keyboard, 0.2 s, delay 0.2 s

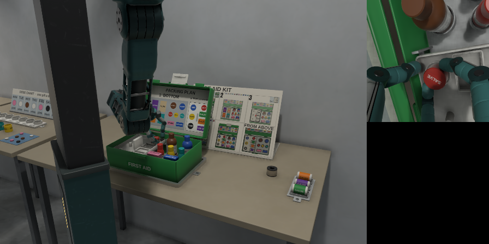R -125 502 1258, 39 91 12, -88 41 -26, 32, tips 0 -20 152, 24 14 154, -22 13 154. Base. Camera 1391, -1 33 94, 100 3 0

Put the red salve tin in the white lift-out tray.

> z6 index 5 2 1 middle -5 2 0
